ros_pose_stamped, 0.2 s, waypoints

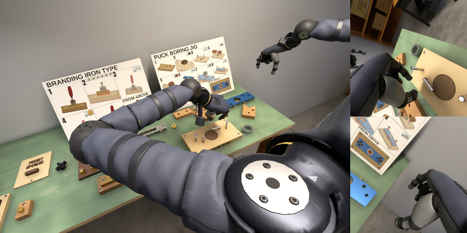R 537 -400 1032, 0 0 -100, 100 5 0, 47, tips 15 5 124, 15 89 126, 6 44 74, -10 40 66, -22 39 60. L 434 -15 973, 31 -17 -94, 44 90 -2, 12, tips 15 -28 124, 15 -65 126, 6 -43 75, -10 -41 66, -21 -39 60. Base. Camera 45 340 1454, 68 -30 -67, -48 -88 -9
right_pose: {position: {x: 0.5366, y: -0.4001, z: 1.0323}, orientation: {x: -0.691, y: -0.723, z: 0.001, w: 0.001}}
right_gripper: {position: 0.0466}
right_thumb: {thumb_x: 0.0152, thumb_y: 0.0046, thumb_z: 0.1244}
right_index: {index_x: 0.0151, index_y: 0.0887, index_z: 0.1255}
right_middle: {middle_x: 0.0058, middle_y: 0.0438, middle_z: 0.0737}
right_ring: {ring_x: -0.0099, ring_y: 0.0402, ring_z: 0.0656}
right_little: {little_x: -0.0216, little_y: 0.0389, little_z: 0.0597}
left_pose: {position: {x: 0.4339, y: -0.0151, z: 0.9727}, orientation: {x: 0.221, y: 0.959, z: -0.048, w: 0.173}}
left_gripper: {position: 0.0117}
left_thumb: {thumb_x: 0.0148, thumb_y: -0.0277, thumb_z: 0.1240}
left_index: {index_x: 0.0152, index_y: -0.0653, index_z: 0.1255}
left_middle: {middle_x: 0.0061, middle_y: -0.0435, middle_z: 0.0746}
left_ring: {ring_x: -0.0095, ring_y: -0.0407, ring_z: 0.0656}
left_little: {little_x: -0.0212, little_y: -0.0394, little_z: 0.0595}
base: {forward: 0.0000, left: 0.0000, turn_left: 0.000}

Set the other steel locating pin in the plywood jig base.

right_pose: {position: {x: 0.5365, y: -0.3998, z: 1.0330}, orientation: {x: -0.691, y: -0.723, z: 0.001, w: 0.001}}
right_gripper: {position: 0.0464}
right_thumb: {thumb_x: 0.0144, thumb_y: 0.0045, thumb_z: 0.1247}
right_index: {index_x: 0.0152, index_y: 0.0891, index_z: 0.1257}
right_middle: {middle_x: 0.0058, middle_y: 0.0438, middle_z: 0.0738}
right_ring: {ring_x: -0.0100, ring_y: 0.0402, ring_z: 0.0645}
right_little: {little_x: -0.0210, little_y: 0.0389, little_z: 0.0597}
left_pose: {position: {x: 0.4345, y: -0.0141, z: 0.9706}, orientation: {x: 0.299, y: 0.934, z: -0.064, w: 0.183}}
left_gripper: {position: 0.0126}
left_index: {index_x: 0.0151, index_y: -0.0654, index_z: 0.1255}
left_middle: {middle_x: 0.0058, middle_y: -0.0439, middle_z: 0.0745}
left_ring: {ring_x: -0.0095, ring_y: -0.0407, ring_z: 0.0657}
left_little: {little_x: -0.0210, little_y: -0.0394, little_z: 0.0596}
base: {forward: 0.0008, left: 0.0000, turn_left: 0.000}
